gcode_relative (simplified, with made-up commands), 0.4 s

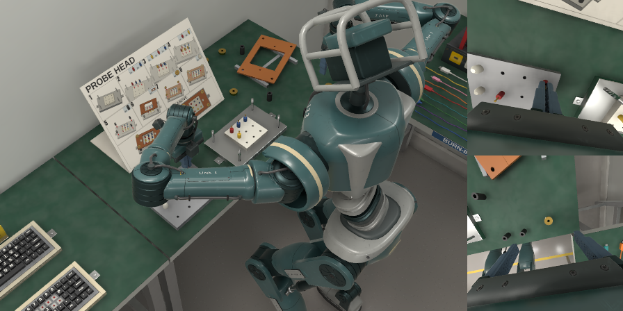R 301 -340 140, 1 1 -100, 0 -100 -1, 110. L 412 227 45, 0 0 -100, 0 -100 0, 3. Base. Camera -385 871 1357, 43 -45 -78, -74 -68 -1

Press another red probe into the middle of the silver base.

T2 G91 G1 X-0.3 Y-2.5 Z23.1 A0.0 B0.0 C0.0 S0.2
